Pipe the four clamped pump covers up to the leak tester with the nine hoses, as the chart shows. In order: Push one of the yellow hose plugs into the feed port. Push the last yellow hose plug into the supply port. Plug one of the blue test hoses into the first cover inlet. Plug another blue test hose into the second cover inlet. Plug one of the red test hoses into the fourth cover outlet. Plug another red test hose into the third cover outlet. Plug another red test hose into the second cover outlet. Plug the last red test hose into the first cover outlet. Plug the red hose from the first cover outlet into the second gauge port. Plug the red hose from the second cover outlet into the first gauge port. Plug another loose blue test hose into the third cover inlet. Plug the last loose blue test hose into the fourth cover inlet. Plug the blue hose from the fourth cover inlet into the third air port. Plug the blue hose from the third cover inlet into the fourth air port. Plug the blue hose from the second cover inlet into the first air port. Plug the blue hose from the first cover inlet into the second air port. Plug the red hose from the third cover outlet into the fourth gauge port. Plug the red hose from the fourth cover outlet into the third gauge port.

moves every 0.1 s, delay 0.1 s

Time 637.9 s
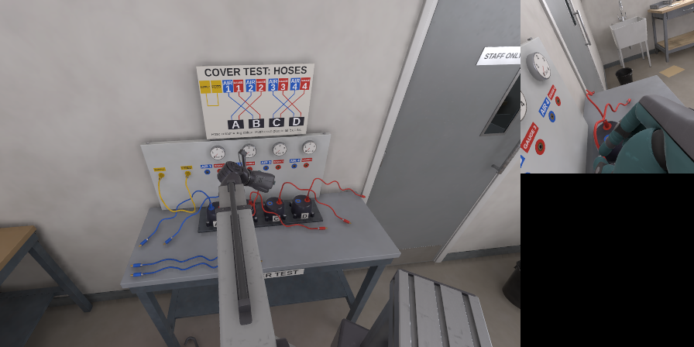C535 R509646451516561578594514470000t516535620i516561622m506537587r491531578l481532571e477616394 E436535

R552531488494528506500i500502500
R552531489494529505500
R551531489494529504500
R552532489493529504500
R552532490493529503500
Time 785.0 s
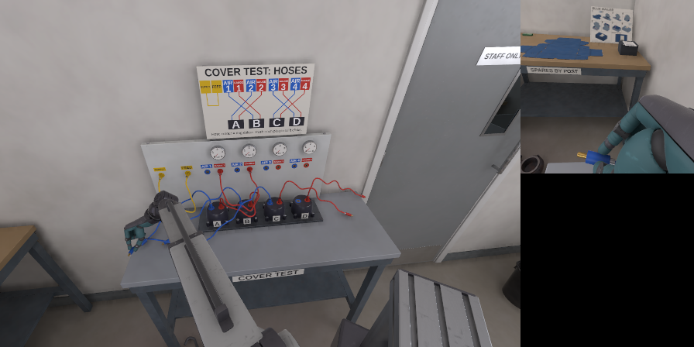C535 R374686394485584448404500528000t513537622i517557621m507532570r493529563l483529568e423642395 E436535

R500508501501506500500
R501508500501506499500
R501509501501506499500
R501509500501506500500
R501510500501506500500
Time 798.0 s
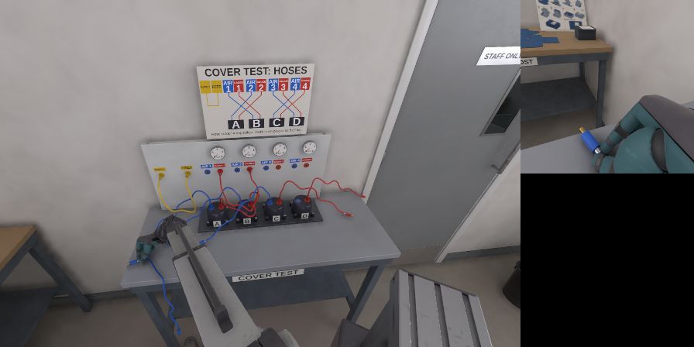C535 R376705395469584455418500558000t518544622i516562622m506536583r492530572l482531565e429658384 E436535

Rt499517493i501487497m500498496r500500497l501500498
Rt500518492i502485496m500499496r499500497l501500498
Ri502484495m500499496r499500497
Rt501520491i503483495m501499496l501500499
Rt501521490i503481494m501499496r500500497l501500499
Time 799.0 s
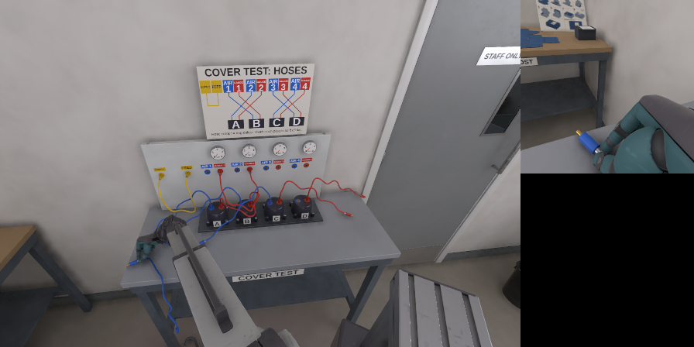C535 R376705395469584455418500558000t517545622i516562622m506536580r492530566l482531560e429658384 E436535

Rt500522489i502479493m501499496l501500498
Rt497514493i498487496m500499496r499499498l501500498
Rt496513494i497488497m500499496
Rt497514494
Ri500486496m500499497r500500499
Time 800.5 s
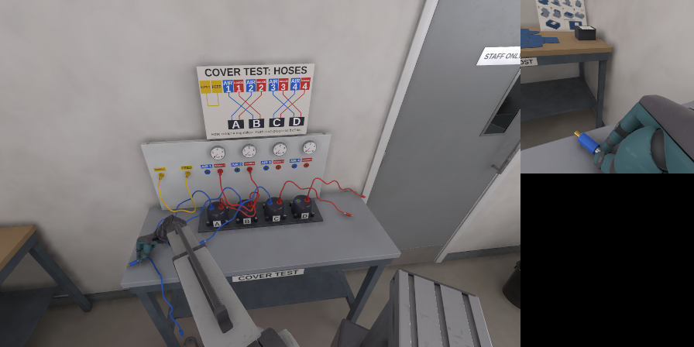C535 R376705395469584455418500558000t517547622i516562622m506534573r492529563l482531557e429658384 E436535

R499500500t504534478i507465484
R499500500501500499500t504535476i507463483
R499499500t504533479i507466485
Rt502525486i504474491l501500499
Rt501518491i503482495r500500499
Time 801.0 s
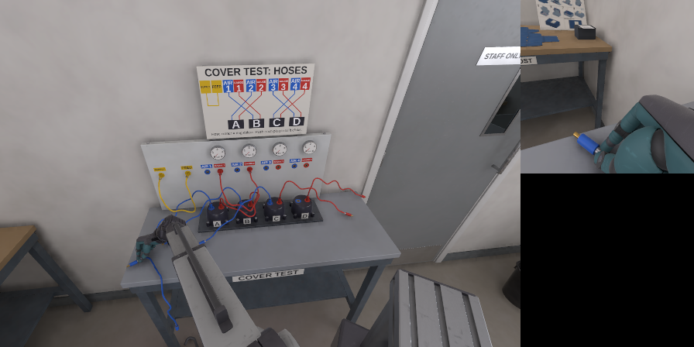C535 R376705395469584456418500558000t517547622i516562622m506534573r492529563l482531557e429658383 E436535

hold
Rm500499497l501500500
hold
Rr499500500
hold
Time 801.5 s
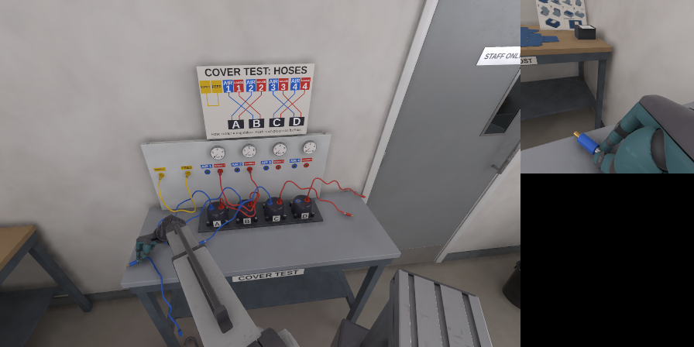C535 R376705395469584456418500558000t517546622i516562622m506534573r493529563l483531556e429658383 E436535

Rl501500501
hold
hold
hold
hold
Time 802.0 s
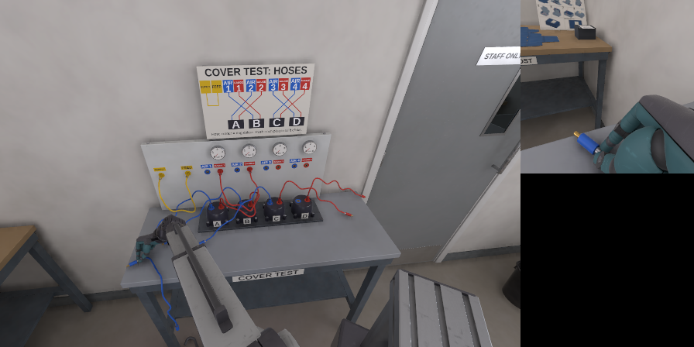C535 R376705395469584456418500558000t517546622i516562622m506534573r492529563l483530557e429658383 E436535

hold
hold
hold
hold
hold
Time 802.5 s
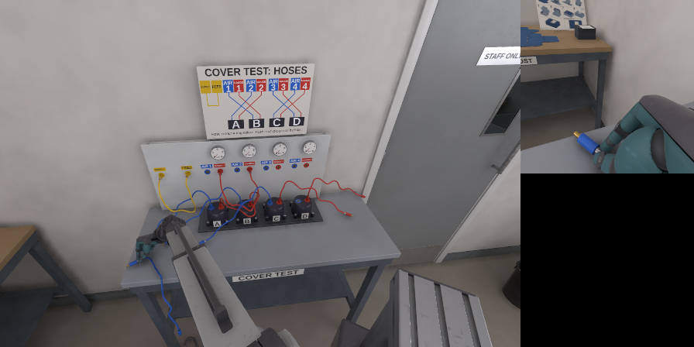C535 R376705395469584456418500558000t517546622i516562622m506534573r492529563l483530557e429658383 E436535

hold
hold
hold
hold
hold
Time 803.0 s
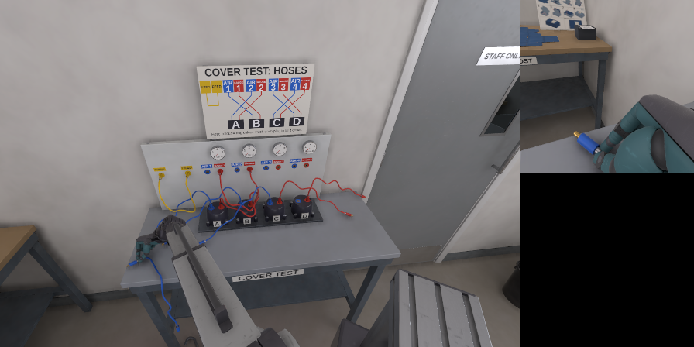C535 R376705395469584456418500558000t517546622i516562622m506534573r492529563l483530557e429658383 E436535

hold
hold
hold
hold
hold
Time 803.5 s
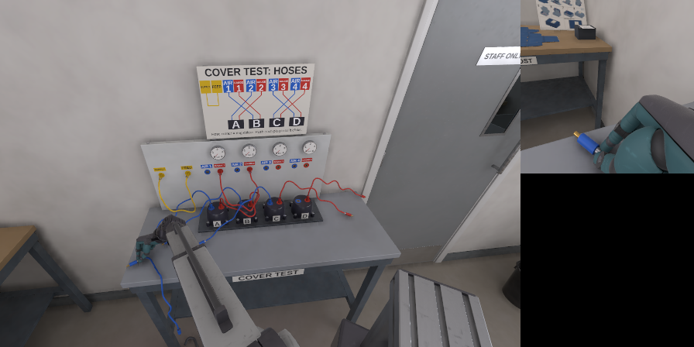C535 R376705395469584456418500558000t517546622i516562622m506534573r492529563l483530557e429658383 E436535

hold
hold
hold
hold
hold
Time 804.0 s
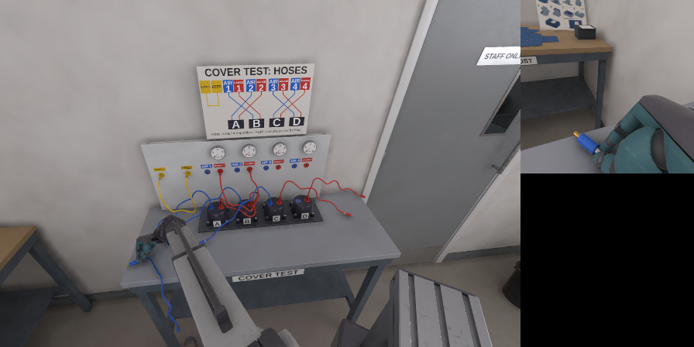C535 R376705395469584456418500558000t517546622i516562622m506534573r492529563l483530557e429658383 E436535

hold
hold
hold
hold
hold
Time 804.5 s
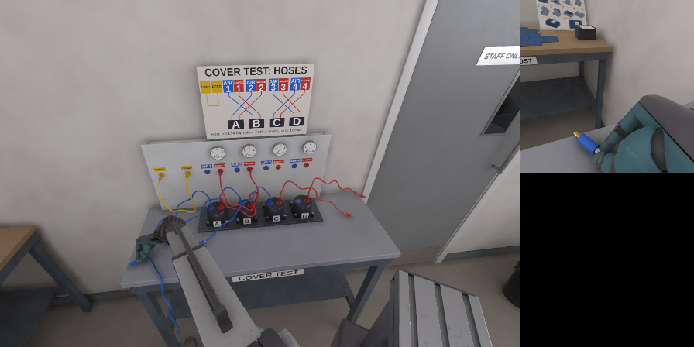C535 R376705395469584456418500558000t517546622i516562622m506534573r492529563l483530557e429658383 E436535

hold
hold
hold
hold
hold
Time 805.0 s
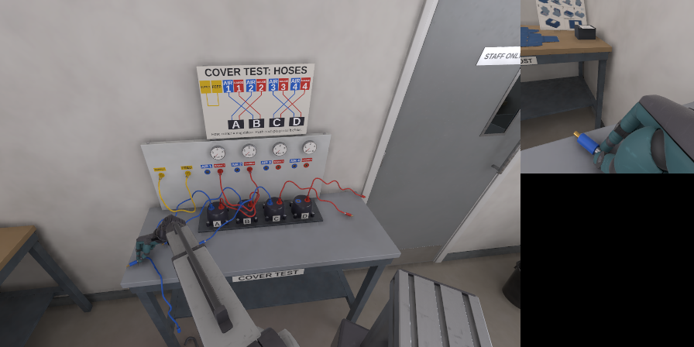C535 R376705395469584456418500558000t517546622i516562622m506534573r492529563l483530557e429658383 E436535

hold
hold
hold
hold
hold
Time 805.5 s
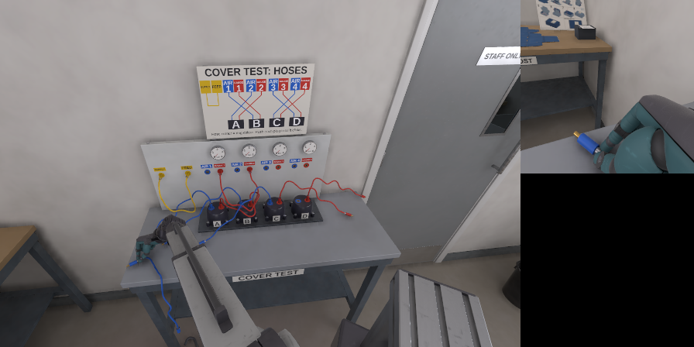C535 R376705395469584456418500558000t517546622i516562622m506534573r492529563l483530557e429658383 E436535

hold
hold
hold
hold
Rl502500506
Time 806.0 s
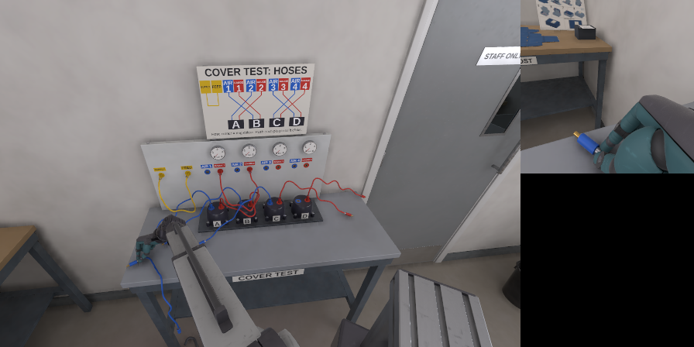C535 R376705395469584456418500558000t517546622i516562622m506534573r492529563l483530557e429658383 E436535

hold
hold
Rl502500505
Rl502500505
hold
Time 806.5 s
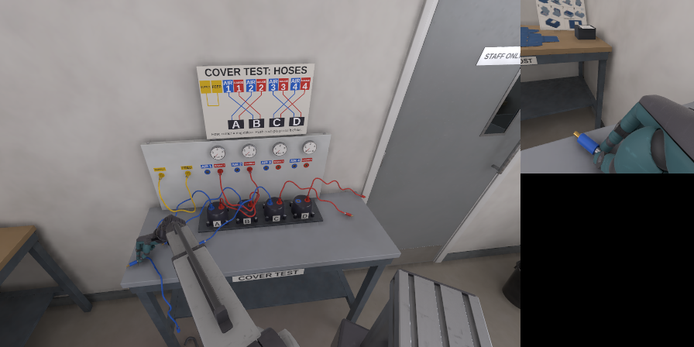C535 R376705395469584456418500558000t517546622i516562622m506534573r492529566l483530560e429658383 E436535

Rl502500505
Rl502500505
hold
Rl502500504
Rl502500504
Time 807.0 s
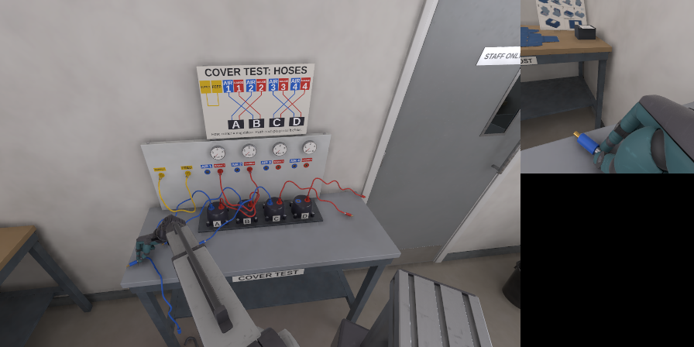C535 R376705395469584456418500558000t517546622i516562622m506534573r492529564l483529566e429658383 E436535

Rl503500504
Rl503501504
hold
hold
hold
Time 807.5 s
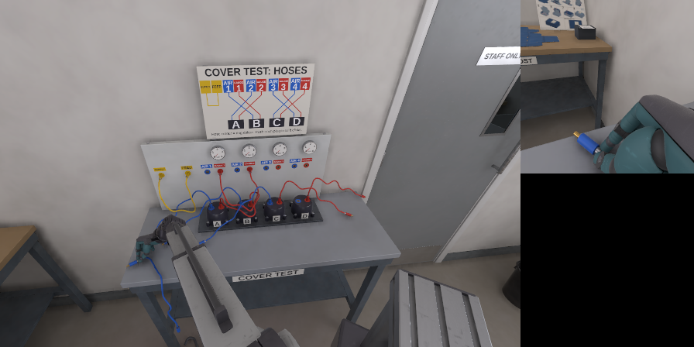C535 R376705395469584456418500558000t517546622i516562622m506534573r492529563l484529572e429658383 E436535

hold
hold
hold
hold
hold
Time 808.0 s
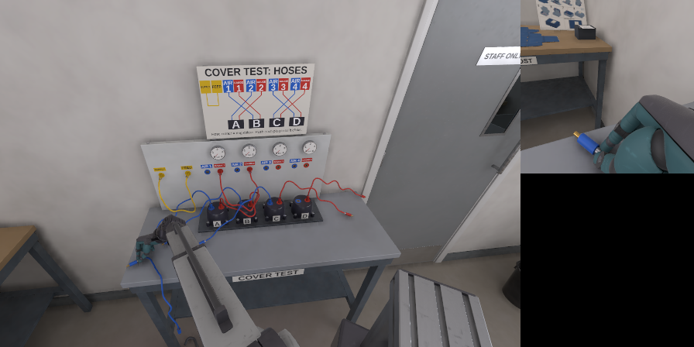C535 R376705395469584456418500558000t517546622i516562622m506534573r492529563l484529572e429658383 E436535

hold
hold
hold
hold
hold
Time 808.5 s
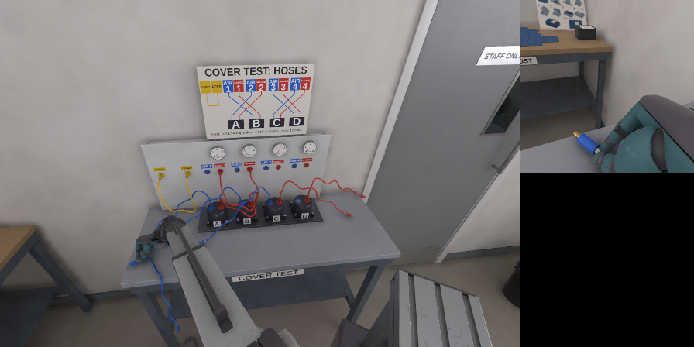C535 R376705395469584456418500558000t517546622i516562622m506534573r492529563l484529572e429658383 E436535

hold
hold
hold
hold
hold
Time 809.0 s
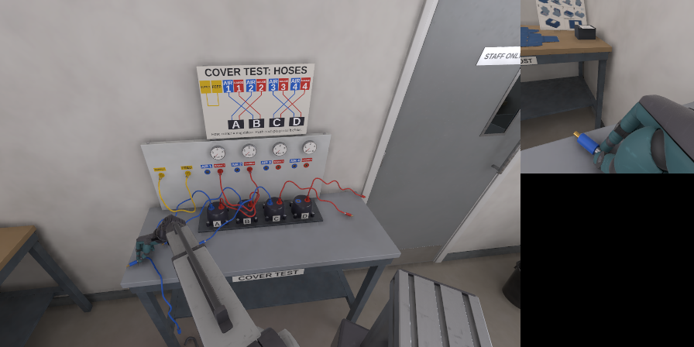C535 R376705395469584456418500558000t517546622i516562622m506534573r492529563l484529572e429658383 E436535

hold
R501495502
R502490504
R503488505
R503488505
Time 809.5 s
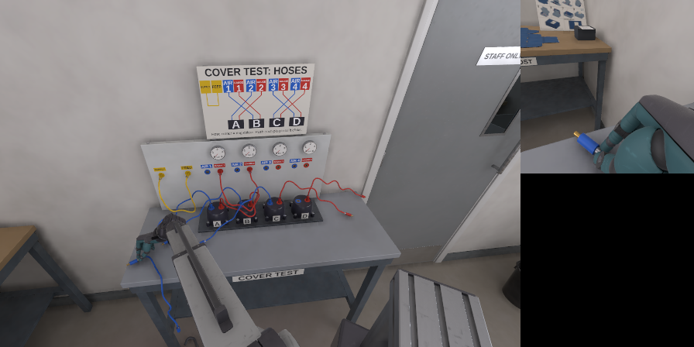C535 R377703396469584456418500558000t517546622i516562622m506534573r492529563l484529572e430656384 E436535

R503488505
R502489505
R501493503
hold
hold
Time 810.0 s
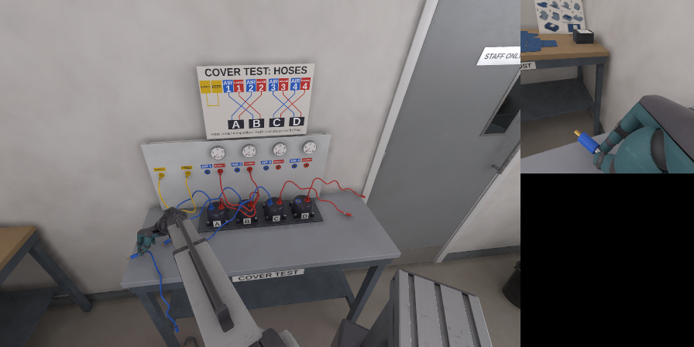C535 R378697398469584456418500558000t517546622i516562622m506534573r492529563l484529572e431651386 E436535

hold
hold
hold
hold
hold
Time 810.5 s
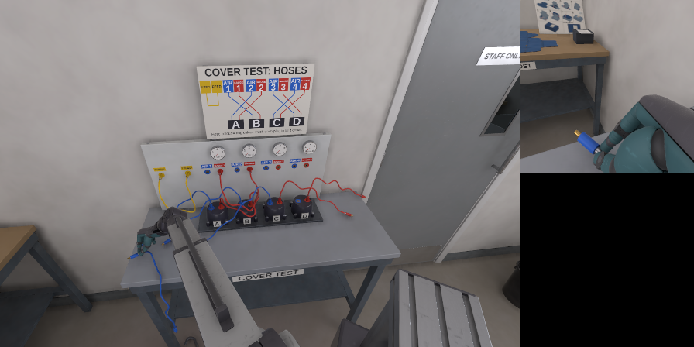C535 R378697398469584456418500558000t517546622i516562622m506534573r492529563l484529572e431651386 E436535

hold
hold
hold
hold
hold
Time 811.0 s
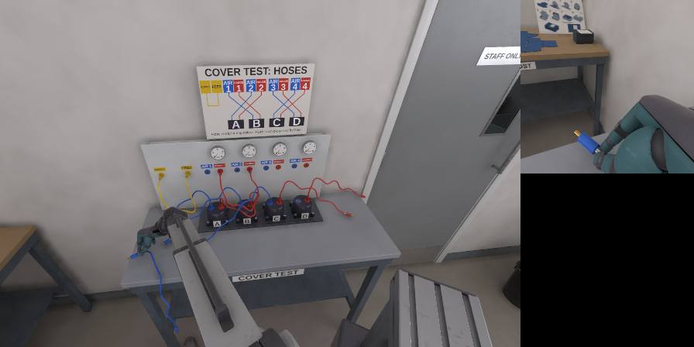C535 R378697398469584456418500558000t517546622i516562622m506534573r492529563l484529572e431651386 E436535

hold
hold
hold
hold
hold
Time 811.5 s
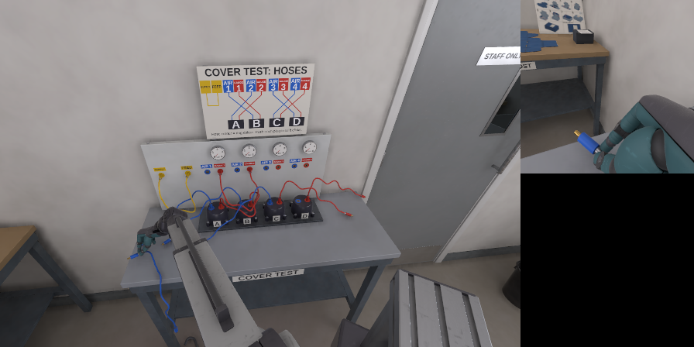C535 R378697398469584456418500558000t517546622i516562622m506534573r492529563l484529572e431651386 E436535

hold
hold
hold
hold
hold
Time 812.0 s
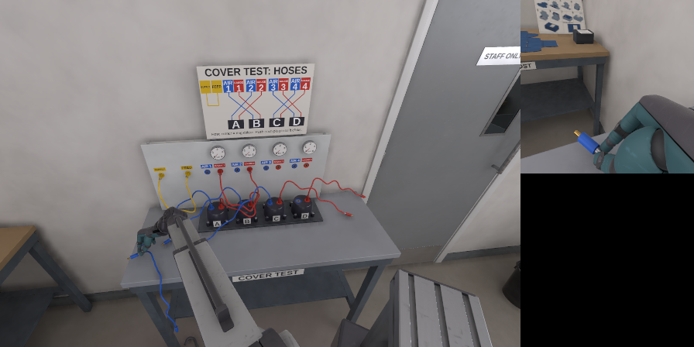C535 R378697398469584456418500558000t517546622i516562622m506534573r492529563l484529572e431651386 E436535

hold
hold
hold
hold
hold
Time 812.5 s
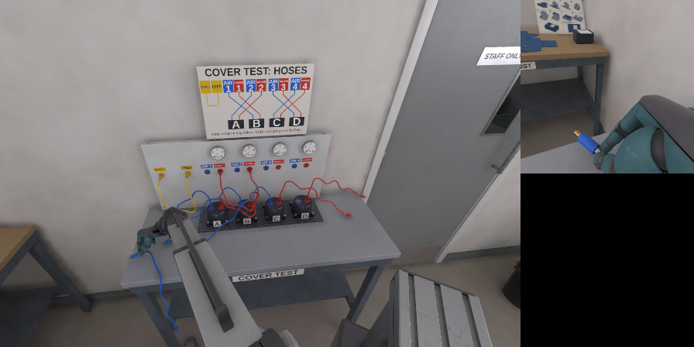C535 R378697398469584456418500558000t517546622i516562622m506534573r492529563l484529572e431651386 E436535

R501496502500502500500
R502491503499504499500
R504486504498506498500
R505483504498508498500
R506481505498510498500
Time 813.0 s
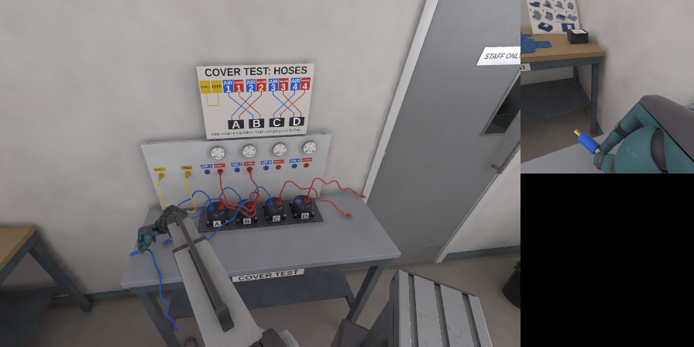C535 R379694399468584457421502562000t517546622i516562622m506534573r492529563l484529572e432648385 E436535

R506481505498510499500
R506481505498510499500
R506481505498510499500
R506480505498510499500
R507479505498510500500
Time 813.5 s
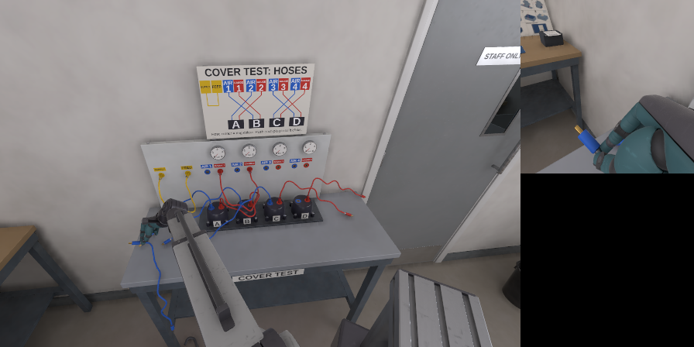C535 R383685401463584459433506574000t517546622i516562622m506534573r492529563l484529572e435639381 E436535

R508478505498509500500
R510476505498508500500
R513474505498507499500
R515472505498506499500
R517470505498505499500
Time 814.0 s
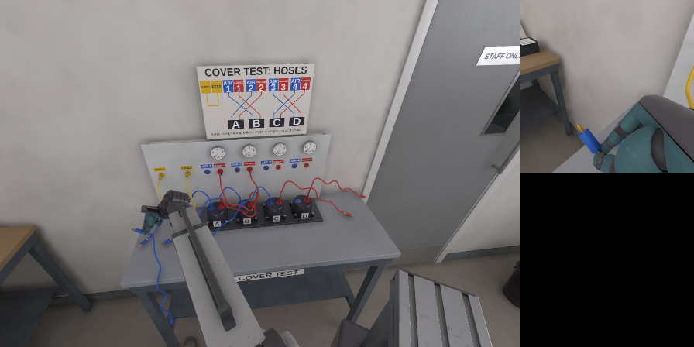C535 R388671404457582463447510584000t517545623i516561622m506534573r492529563l484529572e440628379 E436535

R518469505498504499500
R518469504498503499500
R518469505498503500500
R518469505499504499500
R518470505499504499500
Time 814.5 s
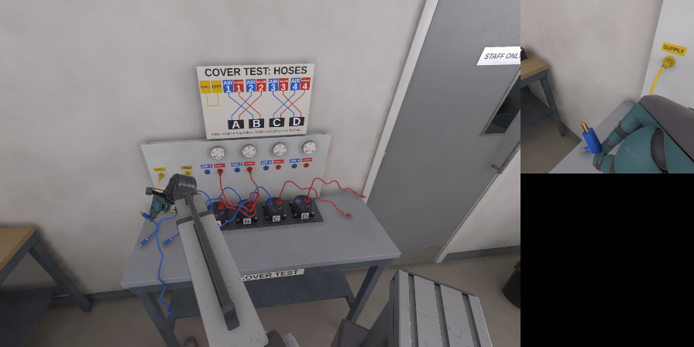C535 R398655406455582464454513588000t517545623i516561622m506534573r492529563l484529572e447614379 E436535

R519470504498504499500
R519470504498504499500
R520470504499504499500
R520471504499503499500
R521472504499502499500
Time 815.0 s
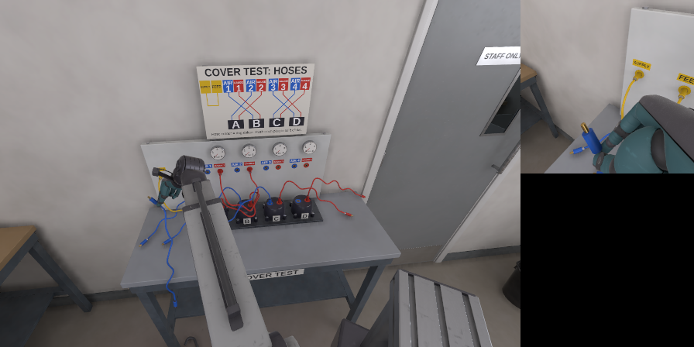C535 R407640408454582466461516591000t517545623i516561622m506534573r492529563l484529572e455600379 E436535

R523472503499502500500
R524473503499502500500
R524474503500502500500
R524474503500502500500
R525474502500502500500
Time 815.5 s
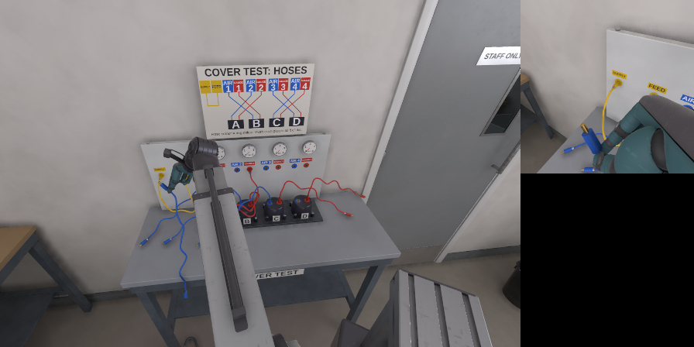C535 R421624410452582467466517592000t517545623i516561622m506534573r492529563l484529572e465588379 E436535

R525474502500502500500
R525475502
R524475503499501500500
R525475503499502500500
R526477503500502499500
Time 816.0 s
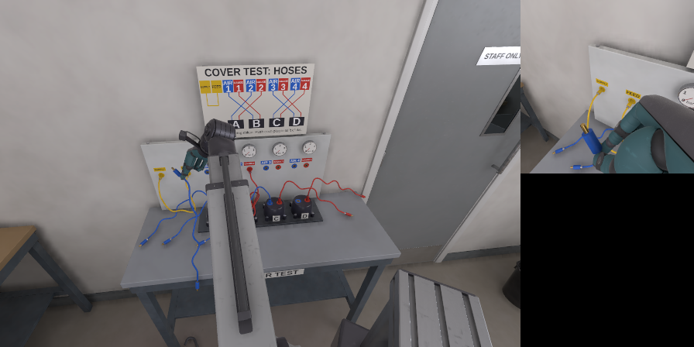C535 R434611411451581469468516593000t517545623i516561622m506534573r492529563l484529572e476577379 E436535

R528478502
R531480502500501499500
R534482502
R538485502
R541487502500501500500
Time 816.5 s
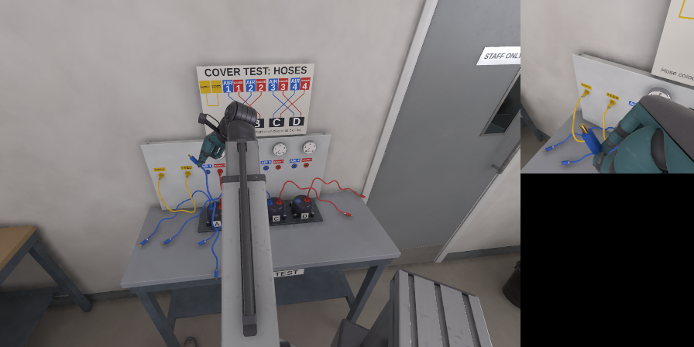C535 R452599412451582470471517594000t517545623i516561622m506534573r492529563l484529572e489567379 E436535

R543488502
R543487502500500499500
R542488502
R542488502
R543489502
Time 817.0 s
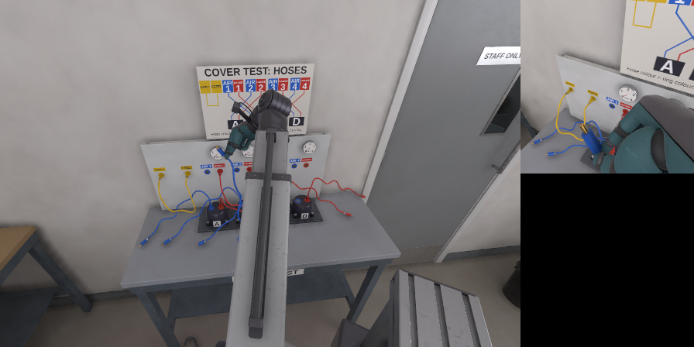C535 R475592413450582471472516595000t517545623i516561622m506534573r492529563l484529572e507561380 E436535

R543489502
R542490502
R541491502
R538494502499500499500
R536496502
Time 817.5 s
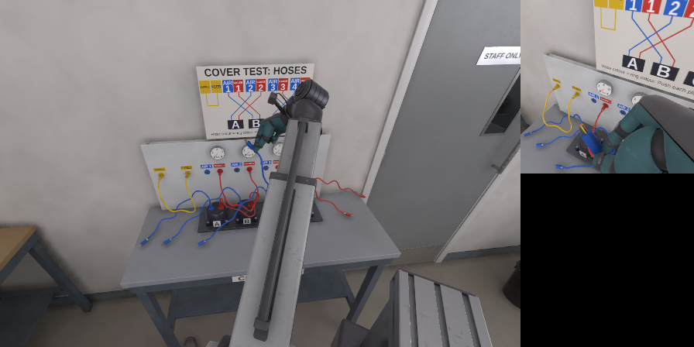C535 R496587414450582471472516595000t517545623i516561622m506534573r492529563l484529572e527556382 E436535

R535499501
R535500501
R535501501
R535501502500501499500
R535501502
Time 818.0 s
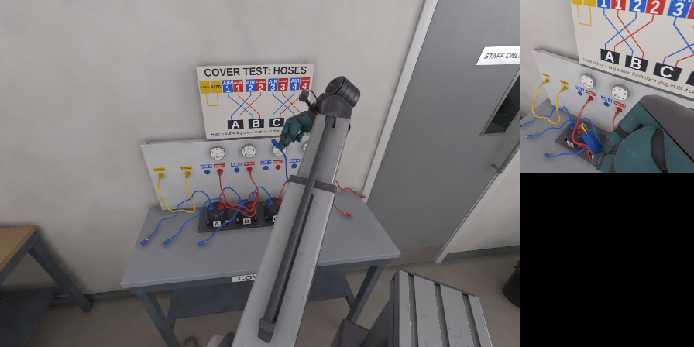C535 R518586414451582471472517595000t517545623i516561622m506534573r492529563l484529572e544554383 E436535

R535501502
R535501501
R535501501
R535501501
R534501502499499500500
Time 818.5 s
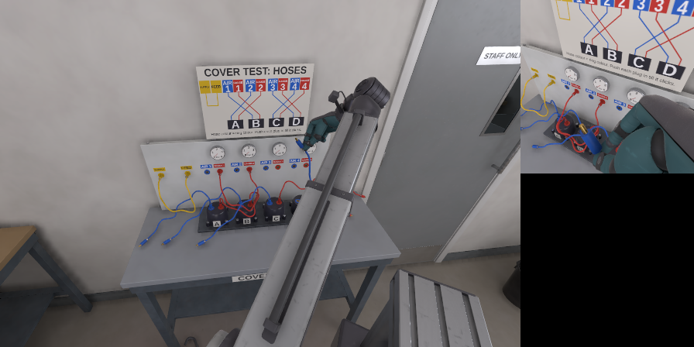C535 R535587415451582471473517595000t517545623i516561622m506534573r492529563l484529572e560554385 E436535

R533501502
R531501502
R526501501500499500500
R521500500
R515499500
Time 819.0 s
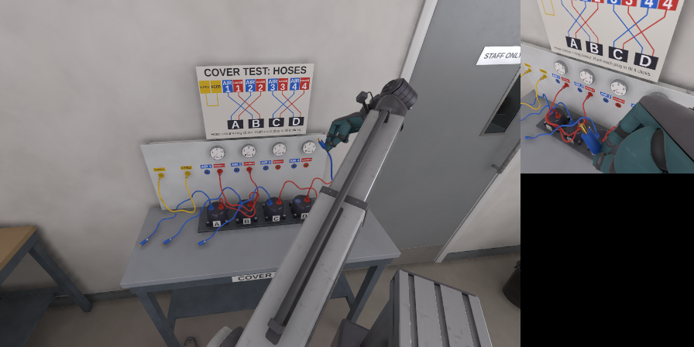C535 R555588416450581470472518594000t517545623i516561622m506534573r492529563l484529572e576555387 E436535

R510499500
R504500500
R500500500
hold
hold
